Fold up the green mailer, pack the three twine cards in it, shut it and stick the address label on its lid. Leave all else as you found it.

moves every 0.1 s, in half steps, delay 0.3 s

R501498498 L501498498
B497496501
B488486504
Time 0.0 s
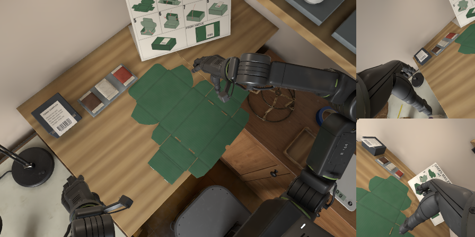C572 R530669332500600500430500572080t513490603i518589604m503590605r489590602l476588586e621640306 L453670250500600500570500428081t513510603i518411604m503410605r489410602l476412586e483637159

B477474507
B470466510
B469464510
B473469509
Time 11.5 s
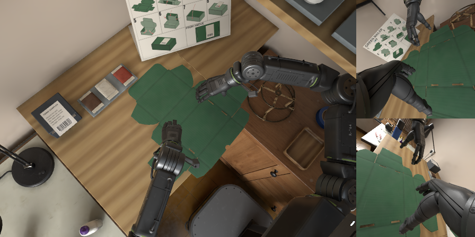C572 R543712336497600500404497474080t513490603i518589604m503590605r489590602l476588586e639670327 L509712296499600504488504401081t513510603i518411604m503410605r489410602l476412586e486675199

Re495472503 L501500496e499478502
Re495476503 Le499480502
R500500497e495478503 Le499482502
Re495476503 Le500482503
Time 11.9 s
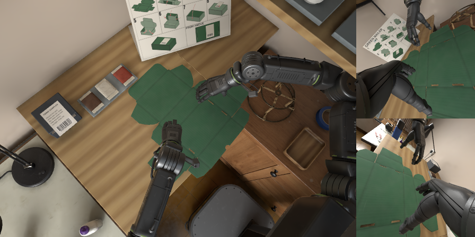C572 R543712336497600500404497474080t513490603i518589604m503590605r489590602l476588586e639665327 L509712296499600504489504401081t513510603i518411604m503410605r489410602l476412586e486671199

Re495476503 Le499482504
Re495472503 L500498497e499478504
Re493468505 Le500474503
Re492466504 Le502472504
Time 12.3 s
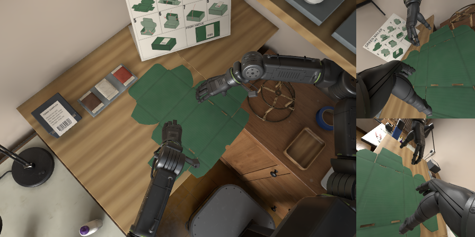C572 R543712336497600500404497474080t513490603i518589604m503590605r489590602l476588586e639662327 L509712296499600504488503401081t513510603i518411604m503410605r489410602l476412586e486668199

Re492464504 Le503474505
Re490466502 Le502472504
R501496498e490470502 Le502476504
Re492476501 Le503482505
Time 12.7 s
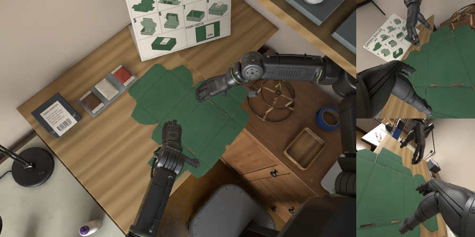C572 R543712336497600500404497474080t513490603i518589604m503590605r489590602l476588586e638655328 L509712296499600504489504401081t513510603i518411604m503410605r489410602l476412586e485663199

Re493482502 Le502486504
hold
R500496497e494490500 L501496498e502490504
hold
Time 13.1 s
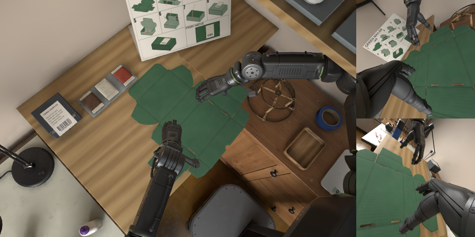C572 R543712336497600500404497473080t513490603i518589604m503590605r489590602l476588586e637651328 L509712296499600504489503401081t513510603i518411604m503410605r489410602l476412586e486659200

hold
hold
R501534496 L502532494
R504570495 L502570494
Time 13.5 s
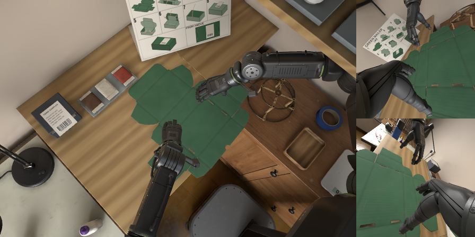C572 R543712336496600500404497474080t513490603i518589604m503590605r489590602l476588586e636649328 L509712296499600504489504401081t513510603i518411604m503410605r489410602l476412586e486658200

R505600494502500501500 L504600493499500502500
R504600495e479546500 L504600495
R502576494 L504576495
R502546494 L504546495502500501500
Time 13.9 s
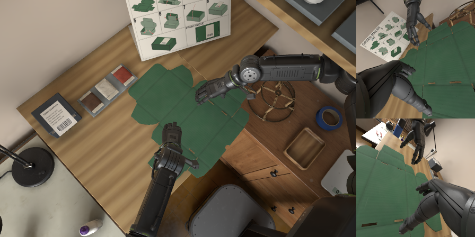C572 R543719336497600500404497474080t513490603i518589604m503590605r489590602l476588586e635651328 L509719296499600504489503401081t513510603i518411604m503410605r489410602l476412586e486660200

R501526496 L502526494
R501516496 L501516496
R500510497 L501510496
L501506498
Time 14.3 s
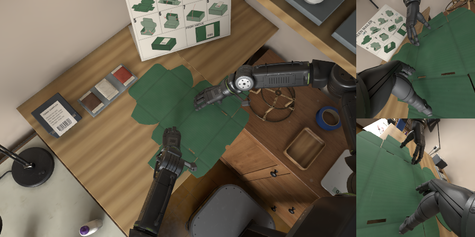C572 R544733335496600501404496473080t513490603i518589604m503590605r489590602l476588586e633658328 L510733295499600503489503401081t513510603i518411604m503410605r489410602l476412586e488668201

hold
hold
L500500497
hold
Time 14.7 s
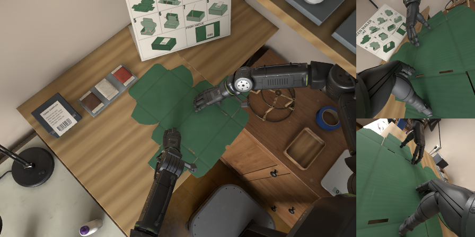C572 R543734335496600501404496473080t513489603i518589604m503590605r489590602l476588586e632659328 L510734295498600503488503401081t512511603i518411604m503410605r489410602l476412586e488669201

R498500493 L495500493
R492502485t500501500 L488502487
R479502472500502500500 L474502475500502500500
R468502457500504500500 L461502462500504500500
R454502443500506500500t501503501e449480499 L446502449500506500500
R446500433t502504502e434474497 L439502443501506498500
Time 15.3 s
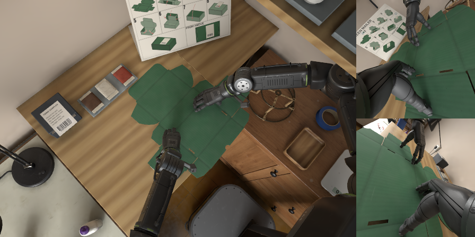C572 R543734334496600501404496474080t512488602i518589604m503590605r489590602l476588586e631659328 L509734294498600503488503401081t513510603i518411604m503410605r489410602l476412586e487669200

R443500431500504500500e429468495 L434502439501506498500
R443502431500504500500t502505502e431480491 L434502439500506500500e487490444
R445502435500504500500e438492489 L438502440e490490447
R450502439t502505502 L444502445t498501499e493492449
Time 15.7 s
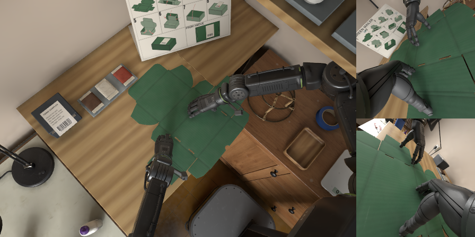C572 R536734327496600501403496476080t511487602i518589604m503590605r489590602l476588586e625655328 L501734288498600503486503401081t514510603i518411604m503410605r489410602l476412586e485667193

R460502451500502500500 L457502455e495498462
R473502464t503505502e470506493 L470500467e498500472
R484502479 L484498481e499500486
Le500500494
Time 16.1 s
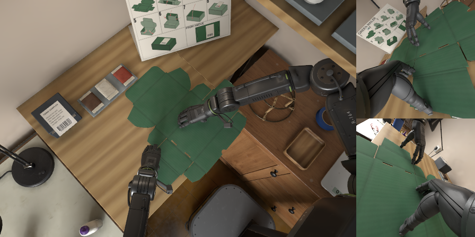C572 R526734315496600501402497478080t512489603i518589604m503590605r489590602l476588586e612652326 L490734277499600503483503401081t513510603i518411604m503410605r489410602l476412586e483666182

Lt501500501
Rm501500501
hold
R501498496 L501494498
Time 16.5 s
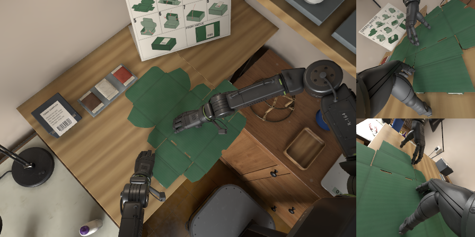C572 R523734312496600502402497479080t513489603i518589604m503589605r489590602l476588586e610653326 L486734274499600503483503401081t512511603i518410604m503410605r489410602l476412586e483666180

R501474496m501501500 L501470498
R503450497 L501446498
R503450497t500501500m500500499 L501450498
R505468497t499497499 L503470497
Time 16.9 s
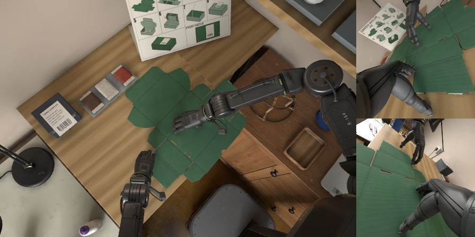C572 R523734312496600501402497479080t513490603i518589604m503589606r489590602l476588586e610653326 L486734274499600503483503401081t513511603i518411604m503410605r489410602l476412586e483666180

Rt498496499m499500500
hold
R500500500
R501500498
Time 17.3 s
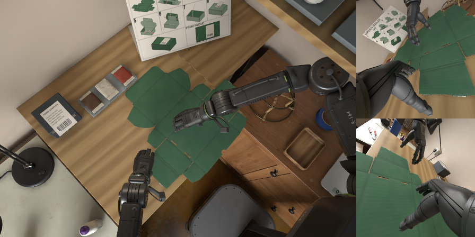C572 R523727312496600501402497479080t514491604i518589604m504590605r489590602l476588586e612649326 L486727274498600503483503401081t513511603i518411604m503410605r489410602l476412586e482662178

hold
hold
L504498498
R504498498 L504498501
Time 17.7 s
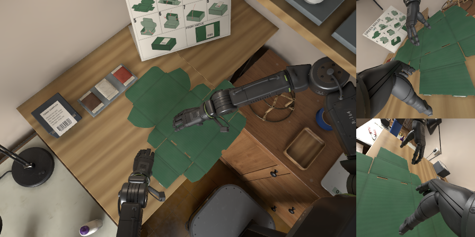C572 R523727312496600501402497479080t513489603i518589604m503590605r489590602l476588586e612649326 L486727274499600503483503401081t513511603i518411604m503410605r489410602l476412586e482662178

hold
hold
hold
hold
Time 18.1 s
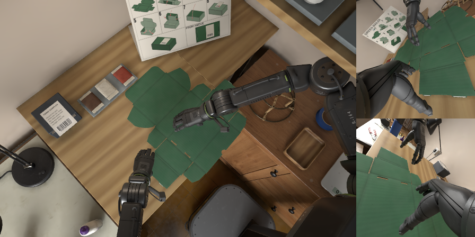C572 R523727312496600501402497479080t513489603i518589604m503590605r489590602l476588586e612649326 L486727274499600503483503401081t513511603i518411604m503410605r489410602l476412586e482662178

Li499500500m500506500r500501500
Li498500500m500528495r500517501l501507503
Li496500500m501547477r501544490l503531505
Li496500500m502544464r502553464l506551489
Lm503524467r502537456l505546464
Lr501513465l505523460
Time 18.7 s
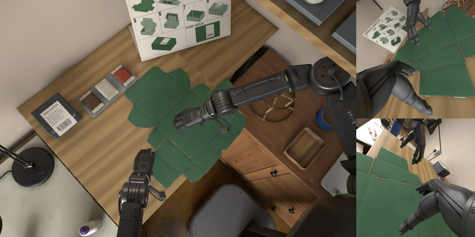C572 R523727312496600501402497479080t513489603i518589604m503590605r489590602l476588586e613649326 L486727274499600503483503401081t513511603i517411604m503420605r489414603l477414587e482662178

Lm500502493l501503475
Lm500501495r500500496l500500494
Lr500500498l500500498
Rm500499500
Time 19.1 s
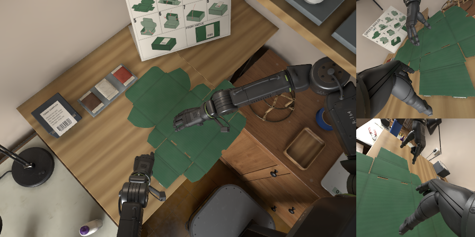C572 R523727312496600501402497479080t513489603i518589604m503590605r489590602l476588586e613649326 L486727274499600503483503401061t513511603i513412604m505463567r491466559l483468554e482662178

Ri499500500m500488500r500494501l500499500
Ri497500500m500466491r500472499l501485506
Ri496500500m501452471r501448478l504459500
Ri496500500m502461460r502453460l506447479
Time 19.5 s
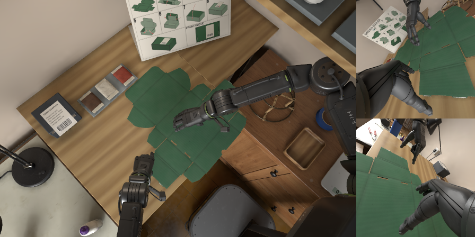C572 R523727312496600501402497479080t513490603i518589604m503589605r489590602l476588586e613649326 L486727274499600503483503401060t513510603i513412604m505464563r491466556l482467551e482662178

Rm502481468r501474457l504462462
Rm501495484l501485465
Rm500499495l500500483
Rm500500498r500500497l500501494
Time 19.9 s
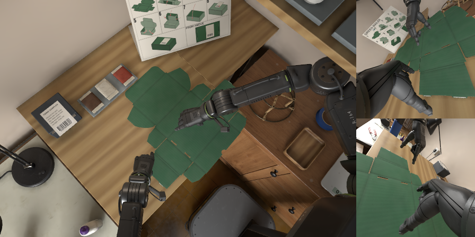C572 R523727312496600501402497479061t513489603i513589604m505539573r491535573l482538578e613649326 L486727274499600503483503401060t513510603i513412604m505464563r491466555l482467550e482662178

R504500501t500506501i500498501l501500498 Lt500493501i500503501
R512500529499502502500t500510499i500493499m500500499r500500499l501500498 L500498518503496500500t500490499i500508500
R522500563499506504500t500513495i500488494 L498498540506492500500t500487494i500512494
R531498590498508506500t500513488i500487489 L495500559508486499500t500487487i500512489
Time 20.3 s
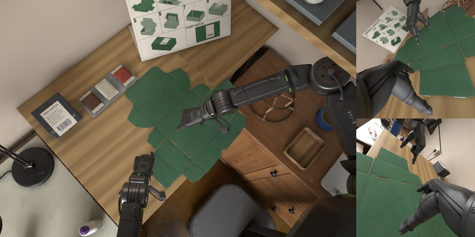C572 R523727312496600501402497479059t513491604i513587604m505537563r491534556l482533551e613649326 L486727274499600503483503401058t513509604i513413604m505464563r491466555l482467550e482662178

R535500601499510507500t500511488i500489488e548530509 L494500566508484499500t500489488i500510487e507506553
R537500602499510507500t500508493i500493494e545530506 L494498566510482501500t500493494i500507494e509504555
R537500602500512506500t500505499i500495499m500500499r500500499 L493498564512480502500t499495500i500504500m500500499r500500499l500500499e510504553
R537500599499512507500t500499499i500501498m501500500r501500500 L492498562513476500500t499500499i499500499r500499500
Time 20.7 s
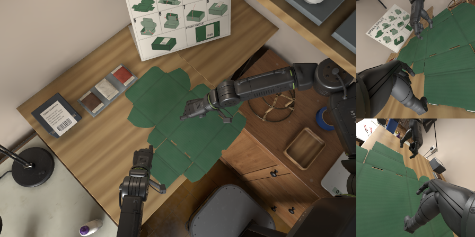C572 R526727323494600500402494482036t513506596i513572597m505537562r491534556l482533550e618652327 L486727281499600506488506401035t514494596i513428597m505464563r491466555l482467550e483663183

R534498599501512508500t500502498i500499498m500500501r501500500 L492502559514472499500t500498498i500501498r500500501
R535500601499516510500m500500501r500500501 L494508547514472499500r500500501
R535502598499518510500t500505499i501495499m500500499r499500500 L496516533516474500500t500498499
R531512587498522514500t501512498i502488497m500500497r499500498l500500498 L500518518513480500500t500492498i501509497m500500499r500500498l501500499
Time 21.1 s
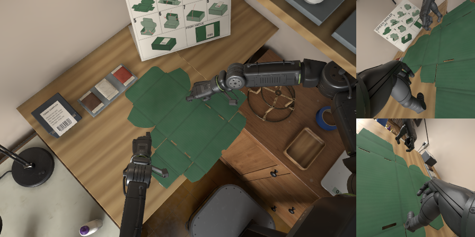C572 R532727341490600500401490489028t513511592i513567592m506537562r492534555l482533550e625657328 L484727293498599512501512401028t513489592i513432593m505464562r491466555l482467550e484664192

R527522570500524516500t500499500i500499500m500500499r499500500l500500501 L499518507510486501500t499500500i500501500m500500501r500500499l500500501
R518524544500520513500t500497500i499503501m500500501r500500501l500500501 L502514501504492501500t500501500m500500501r501500500l500500501
R507518519r500500501l500500501 L501512498t500504501r500500501l500500501
R502512504 L501508498
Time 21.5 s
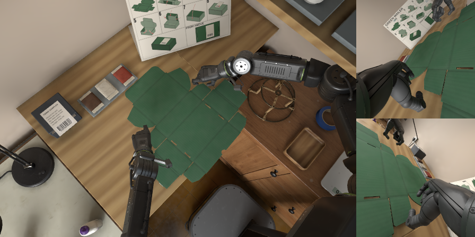C572 R538729359482598501402482501016t514519590i514559590m505537561r491534554l482533549e631665328 L483730299497598520516520403020t513483590i514438590m505464562r492466555l482467549e486670196

R500510497i500501500 L500506497
hold
hold
hold
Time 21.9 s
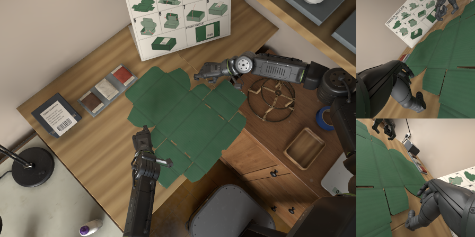C572 R539732362479598501402479506025t513513590i513565591m505537562r491534556l482533550e631668327 L483732299496598520517520404025t513487591i513434592m505464563r492466555l482467550e487672196

hold
hold
R500498497
R498498496 L500500497
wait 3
R501506498 L503508497
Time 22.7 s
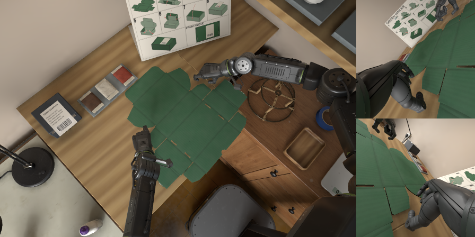C572 R539733362479598502402479506025t513513590i513565591m505537562r491534556l482533550e631668327 L483732299496598520517520404025t513487591i513434592m505464563r492466556l482467550e487672196

R501514498e488506498 L503516497
R501522496 L503522497
R501520496 L501520496
R501512496 L500512497
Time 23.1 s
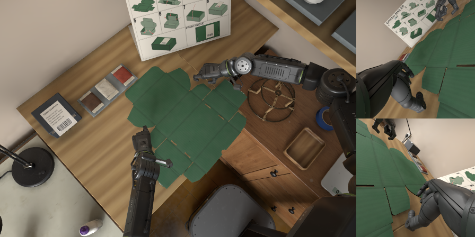C572 R539734362479598502402479506025t513513590i513565591m505537562r491534556l482533550e631669327 L483734299496598520517520404025t513487591i513434592m505464563r492466556l482467550e487673196

hold
hold
hold
R501502498 L503502497
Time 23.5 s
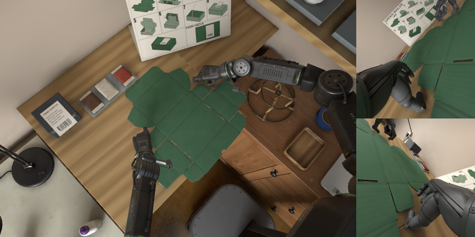C572 R539737362479598502402479506025t513513590i513565591m505537562r491534556l482533550e630670327 L483736299496598520517520404025t513487591i513434592m505464563r492466556l482467550e488674196

R500504497 L503504497
hold
R500504497 L501504498
Lt501501500
hold
Rt500499501
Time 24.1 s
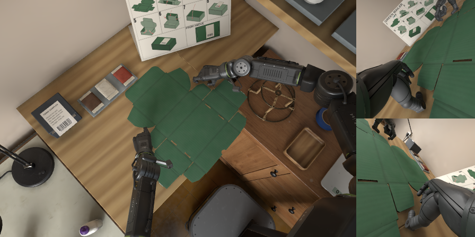C572 R539737362479598502402479506025t513514590i513565591m505537562r491534556l482533550e630670327 L483737299496598520517520404025t512486590i513434592m505464563r492466556l482467550e488675197

Lt502502501
R495500493 L505498504
R490496487 L509496508
R487494484 L506494505
R487496484t501499500 L497496497
R485496477t501499500 L485496484t501500500
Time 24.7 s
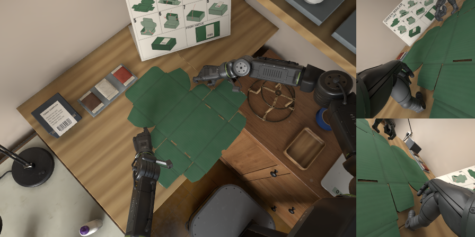C572 R539737361479598502402479506025t513513590i513565591m505537562r491534556l482533550e629670327 L483737299496598520517520404025t512487590i513434592m505464563r492466556l482467550e488674197

R479496469500502500500 L475498474t500499500
R471496460 L464498465500502500500t499499500e490480478
R464498453500504500500 L458498459500504500500e488476477
R460498451t501501500 L455498457e488472474
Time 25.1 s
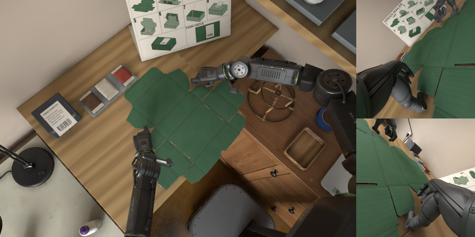C572 R536736359479598502402479506026t513512591i513565591m505537562r491534556l482533550e629669327 L483736300496598520517520404026t514488591i513434592m505464563r492466556l482467550e488674197

R457498448t500501500 L454498456500504500500
R459496449500502500500 L454498456
R462496452 L457498458
R468496457500502500500e446460496 L463498460500502500500
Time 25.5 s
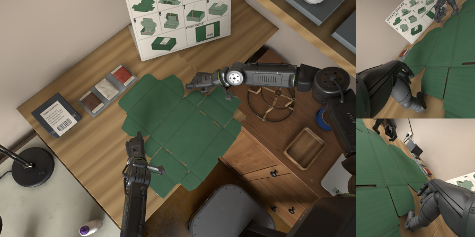C572 R529736351479598502403479508026t513512591i513565591m505537562r491534556l482533550e623665327 L475736293496598520515520403026t513487591i513434592m505464563r492466556l482467550e485670191

R473498464e448460493 L470498467
R481498473e458474493 L479498475
R487498481e474484494 L489498485
R495498490e485494496 L496498492
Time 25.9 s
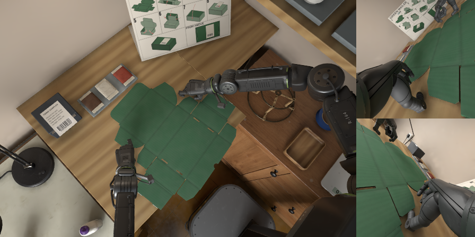C572 R523736344479598502403479509026t513512591i513565591m505537562r491534556l482533550e615658327 L467736286497598520514521403026t513487591i513434592m505464563r492466556l482467550e484667187

Re491500498
Re498504499
hold
hold
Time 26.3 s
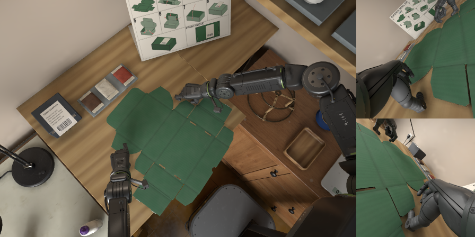C572 R520736341479598502403479510026t513513591i513565591m505537562r491534556l482533550e611655326 L465736283497598520514520403026t513487591i513434592m505464563r492466556l482467550e484667185

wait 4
L506498500
hold
hold
hold
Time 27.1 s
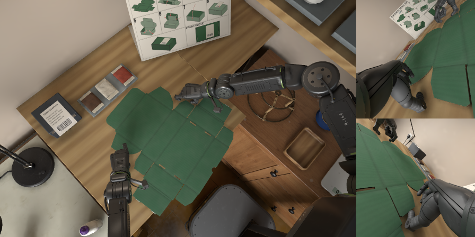C572 R520736341479598502403479510026t513513591i513565591m505537562r491534556l482533550e612655326 L465736283497598520514520403026t513487591i513434592m505464563r492466556l482467550e484667185

L514498514
L524498534
L526498543
L523498543e509502545
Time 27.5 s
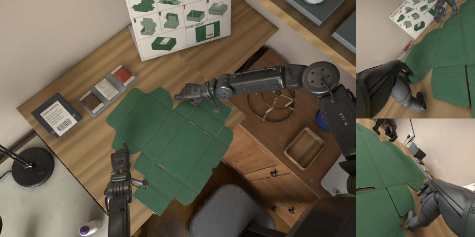C572 R520736341479598502403479510026t513513591i513565591m505537562r491534556l482533550e612655326 L465736284497598520514520403026t513487591i513434592m505464563r492466556l482467550e484667185

R503498497 L513498532e509500536
R504498495 L500498521e507502532
R505498494 L490498518
R505498494 L483498520
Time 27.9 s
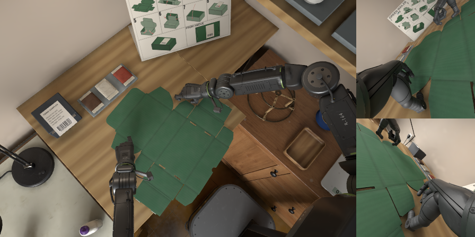C572 R520736341479598502403479510026t513513591i513565591m505537562r491534556l482533550e611655326 L469736291497598520514520403026t513487591i513434592m505464563r492466556l482467550e485668193

R505498494 L481498526
R505498494 L480498527
R505498494 L484500525
R505498494 L486498520
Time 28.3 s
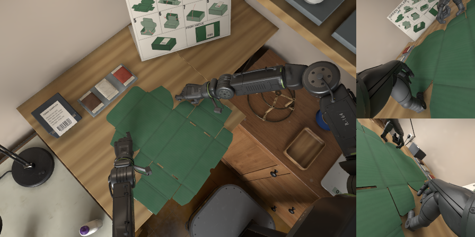C572 R521736341479598502403479510026t513513591i513565591m505537562r491534556l482533550e612655326 L467736295497598520514520403026t513487591i513434592m505464563r492466556l482467550e486668196

L492498512t500500499
R502498494 L496498507
Rt501500499
hold
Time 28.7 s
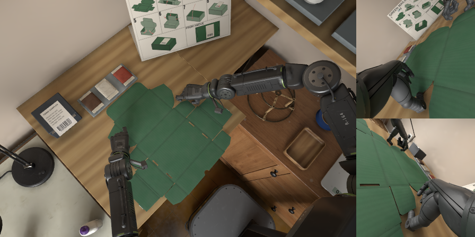C572 R521736340479598502403479510025t513513591i513565591m505537562r491534556l482533550e612654326 L463736299497598520514520403026t513487591i513434592m505464563r492466556l482467550e488672201

Lt501500500
Rt501501500
hold
hold
